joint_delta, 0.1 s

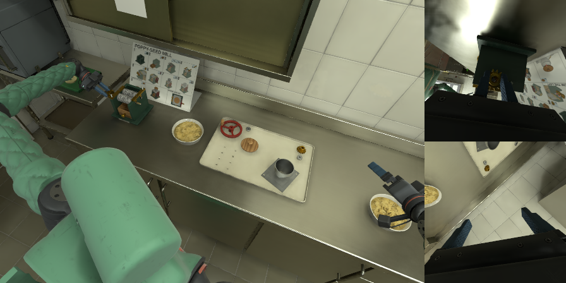R joints 101 100 -79 130 -88 48 -134, 603 -490 415, 80 34 -50, -6 87 49, 110. L joints 73 86 -86 69 -31 89 74, 633 786 114, 13 -82 -56, 99 15 1, 24. Torso joints 667. Base. Camera 35 -197 999, 55 28 -79, 51 -86 5

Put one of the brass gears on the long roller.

L499499501505499500501476 B500500500
